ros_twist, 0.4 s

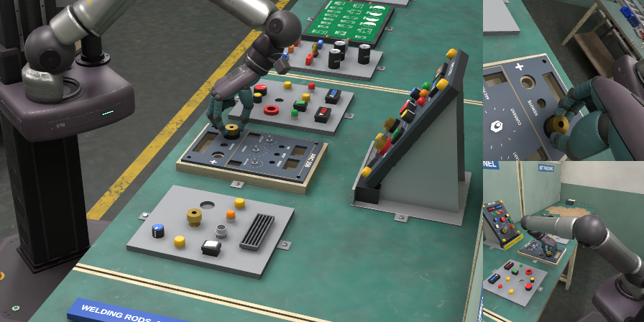R 471 234 49, 1 0 -100, -36 -93 0, 19, tips 14 28 124, 24 63 125, 6 62 125, -10 43 56, -22 42 51. Base. Camera 1745 -599 870, -71 48 -51, 56 83 0

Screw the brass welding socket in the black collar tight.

twist: {linear: {x: 0.000, y: -0.001, z: 0.003}, angular: {x: 0.00, y: 0.00, z: 0.00}}
gripper: {position: 0.006}
thumb: {thumb_x: -0.005, thumb_y: -0.038, thumb_z: 0.011}
index: {index_x: 0.005, index_y: 0.018, index_z: 0.005}
middle: {middle_x: 0.001, middle_y: 0.015, middle_z: 0.005}
ring: {ring_x: 0.000, ring_y: 0.000, ring_z: 0.000}
little: {little_x: 0.000, little_y: 0.000, little_z: 0.000}
cmd_vel: {linear: {x: 0.000, y: 0.000}, angular: {z: 0.000}}
